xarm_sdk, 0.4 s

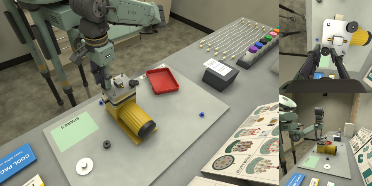R 545 -201 181, 0 0 -100, 99 -14 0, 30. Base. Camera 879 -473 574, -38 56 -74, 81 58 2
arm.set_servo_cartesian([544.5, -201.0, 180.6, -179.8, -0.1, 81.9])
arm.set_gripper_position(215)
base.move(0.0, 0.0, 0.0)

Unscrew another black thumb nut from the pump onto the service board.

arm.set_servo_cartesian([544.0, -201.9, 180.5, -179.9, -0.1, 61.6])
arm.set_gripper_position(131)
base.move(-0.1, 0.1, 0.0)
